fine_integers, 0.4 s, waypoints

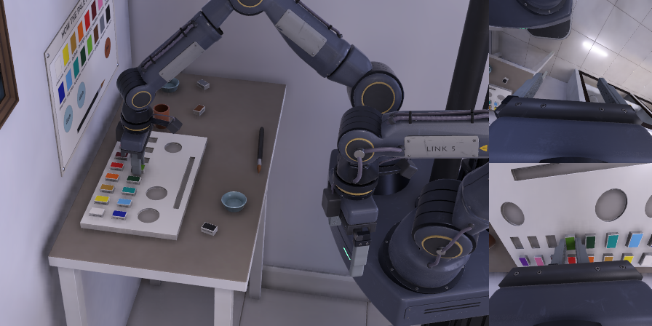R 562 -314 33, 2 -9 -100, 34 94 -8, 18. L 261 241 270, 0 0 -100, 0 100 0, 110. Base. Camera 643 1154 1209, -17 -76 -62, -98 20 3
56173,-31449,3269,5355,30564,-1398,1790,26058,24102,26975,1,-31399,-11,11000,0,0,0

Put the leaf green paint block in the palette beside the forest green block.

56247,-31717,2791,5415,30948,44,3190,26064,24076,26976,1,-31399,2,11000,-3,1,1
